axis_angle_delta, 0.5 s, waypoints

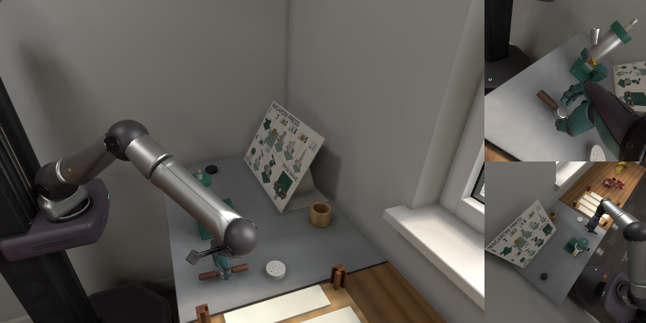R 480 -312 33, 0 0 -100, -13 99 0, 37, tips 15 22 125, 24 73 125, 6 73 125, -10 40 66, -22 39 59. Base. Camera 403 -882 700, 22 84 -50, 96 -28 -5

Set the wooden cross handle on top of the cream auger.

position: 0.0 0.0 -1.0; rotation: 0.52 -0.20 -0.83 0.4; gripper: 2.2; thumb: 0.0 0.9 0.0; index: 0.0 -1.1 0.0; middle: 0.0 -1.0 0.0; ring: 0.0 0.0 0.0; little: 0.0 0.0 0.0
base: 0.0 -0.1 0.0
